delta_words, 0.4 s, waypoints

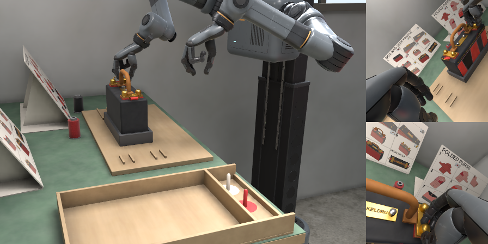R -209 328 1466, 1 100 0, -100 1 6, 9, tips 12 35 122, 25 60 123, 6 60 123, -13 42 57. L 51 231 1158, 1 100 0, 100 -1 4, 22, tips 17 -27 124, 25 -66 125, 6 -66 125, -13 -41 66. Base. Camera 519, 0 32 95, 100 -1 0

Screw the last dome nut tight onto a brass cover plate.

R left 2 down 1 away 1 cw 14 close 9t512527488i499489496m500491495r500501499 L left 1 open 1t500500500i500500499m500500500r500500500 B500500500
